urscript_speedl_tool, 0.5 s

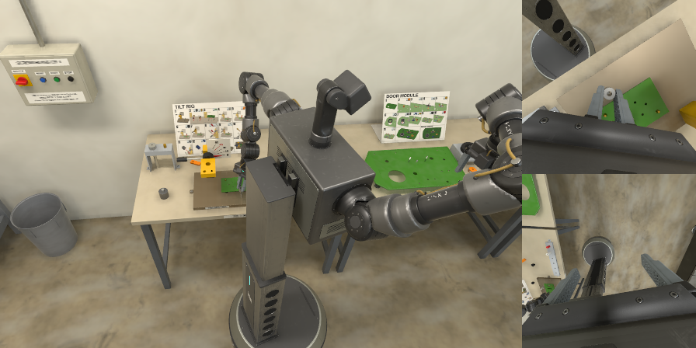R 639 688 663, 0 100 0, 39 0 -92, 110. L -65 1246 1131, -21 94 -27, -78 0 62, 18. Base. Camera 1341, 2 71 70, 100 -3 0

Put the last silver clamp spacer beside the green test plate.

speedl(in_tool([0.000, 0.000, 0.000, 0.00, 0.00, 0.00]), a=5) # right
rq_move(0) # right
speedl(in_tool([-0.009, 0.000, 0.010, 0.00, 0.00, 0.00]), a=5) # left
rq_move(231) # left
set_base([0.000, 0.000, 0.000])
